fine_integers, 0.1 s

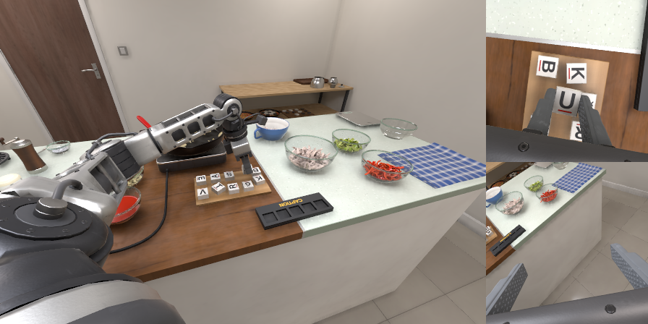R 277 -279 347, 75 33 -57, 38 -92 -4, 110. L 497 405 76, 26 -11 -96, -60 -80 -7, 31. Base. Head 43 33. Camera 105 61 430, 62 57 -54, 68 -73 0
27667,-27886,34683,-25591,-4765,-13345,11000,49712,40458,7609,29237,-9894,4499,3091,0,0,0,7482,5750

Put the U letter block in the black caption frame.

27692,-27895,34676,-25591,-4766,-13340,11000,48729,35766,7673,26747,-15547,3577,2432,0,2,3,7474,5751
